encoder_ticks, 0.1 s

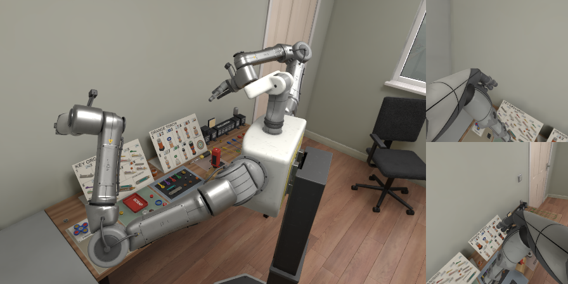R joints -7 120 44 140 -94 86 -18, 426 -309 595, 69 29 -66, 22 -96 -19, 104, tips 9 -10 133, 25 112 135, 7 113 135, -11 113 131. L joints 48 57 1 122 67 -89 91, 642 277 649, 27 -73 -62, -92 -38 5, 104, tips 9 10 133, 25 -112 135, 6 -113 135, -11 -113 131. Torso joints 887. Base. Camera -114 878 1152, 34 -77 -53, -90 -43 5
1973,3416,2549,3639,978,3027,1839,104,9,-10,133,25,112,135,7,113,135,-11,113,131,2594,2696,2055,3431,2810,1031,3085,104,9,10,133,25,-112,135,6,-113,135,-11,-113,131,887,0,0,2048

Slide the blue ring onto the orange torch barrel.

1973,3416,2549,3639,978,3027,1839,102,9,-10,133,23,112,135,6,100,136,-11,106,132,2594,2696,2055,3430,2810,1031,3085,104,9,10,133,25,-112,135,6,-113,135,-11,-113,131,887,0,0,2048
